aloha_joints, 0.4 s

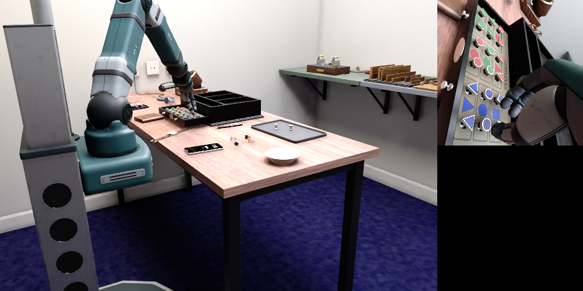R joints -48 28 106 2 -21, 462 454 69, 26 -3 -97, 42 90 8, 20, tips 15 29 124, 21 65 125, 4 64 125. Torso joints 469. Base. Camera -80 -1011 419, 39 87 -31, 91 -42 -3
[-0.843, 0.487, 1.856, 0.036, -0.365, 0.21, 0.015, 0.029, 0.124, 0.021, 0.065, 0.125, 0.004, 0.064, 0.125, 0.469, 0.000, 0.000, 0.000]

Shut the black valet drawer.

[-0.968, 0.413, 2.083, -0.251, -0.115, 0.20, 0.015, 0.029, 0.124, 0.021, 0.064, 0.125, 0.004, 0.064, 0.125, 0.469, 0.000, 0.000, 0.000]
